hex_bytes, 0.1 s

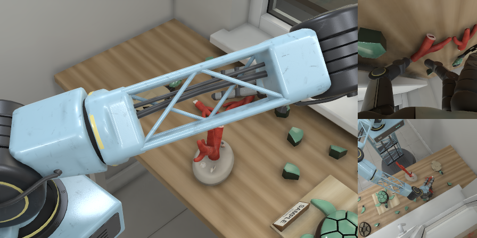R 223 903 1019, -33 83 46, -94 -29 -16, 36, tips 0 -31 176, 30 123 159, 0 28 178, -30 123 159. Base. Camera 945, 1 71 71, 100 -1 0

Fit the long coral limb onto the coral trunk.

7CE81E7AC80A80980EC36800800800800800800800800800800800800800800800
